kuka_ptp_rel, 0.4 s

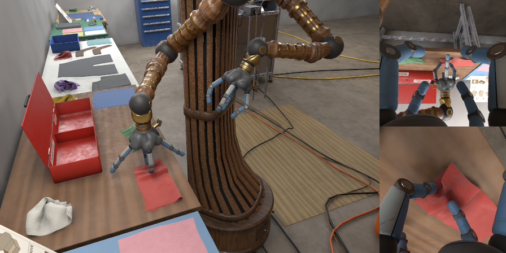R joints 15 -54 62 114 46 -84 -26, -151 -580 873, 0 0 -100, 73 -69 0, 39, tips 0 -29 179, 146 0 157, 0 29 179, -146 0 157. L joints -8 53 -105 125 48 -66 -39, 57 -294 1049, -36 -45 -82, 91 1 -41, 100, tips 0 60 179, 60 0 179, 0 -59 179, -60 0 179. Torso joints 532. Base. Camera 443 -1317 1599, -41 76 -51, 89 45 -3

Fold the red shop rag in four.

R: PTP_REL {A1 -0.56, A2 -2.11, A3 0.58, A4 1.84, A5 1.85, A6 -0.40, A7 1.37}
R: GRIP(50.3)
R: SET_thumb({thumb_x 0.0, thumb_y -4.9, thumb_z 0.0})
R: SET_middle({middle_x 0.0, middle_y 5.2, middle_z -0.1})
L: GRIP(99.7)
